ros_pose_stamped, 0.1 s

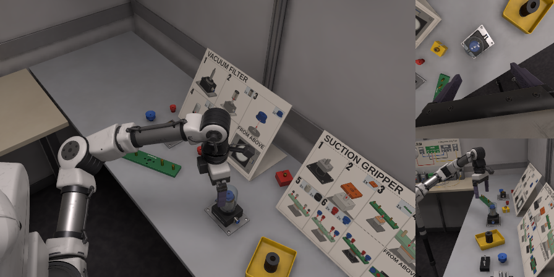R 646 231 200, 2 -1 -100, -2 -100 1, 110. Camera 447 -354 1010, 20 67 -71, 96 -28 1
pose: {position: {x: 0.6459, y: 0.2312, z: 0.1999}, orientation: {x: 1.000, y: -0.009, z: 0.008, w: 0.004}}
gripper: {position: 0.1100}

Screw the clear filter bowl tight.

pose: {position: {x: 0.6315, y: 0.2259, z: 0.2049}, orientation: {x: 1.000, y: -0.009, z: 0.005, w: 0.005}}
